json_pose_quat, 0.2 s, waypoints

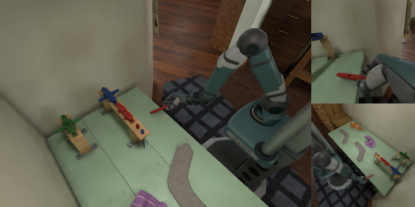R 446 330 29, 14 78 -61, 98 -18 0, 4, tips 15 33 124, 16 58 125, 7 44 68. Base. Camera -32 755 854, 50 -37 -78, -59 -81 0
{"arm": {"position": [0.446, 0.330, 0.029], "rotation": [0.285, -0.688, -0.574, -0.340], "gripper": 0.004, "thumb": [0.015, 0.033, 0.124], "index": [0.016, 0.058, 0.125], "middle": [0.007, 0.044, 0.068]}, "base": [0.000, 0.000, 0.000]}

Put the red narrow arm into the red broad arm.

{"arm": {"position": [0.445, 0.354, 0.069], "rotation": [0.293, -0.674, -0.588, -0.338], "gripper": 0.000, "thumb": [0.016, 0.045, 0.120], "index": [0.018, 0.046, 0.121], "middle": [0.007, 0.044, 0.065]}}
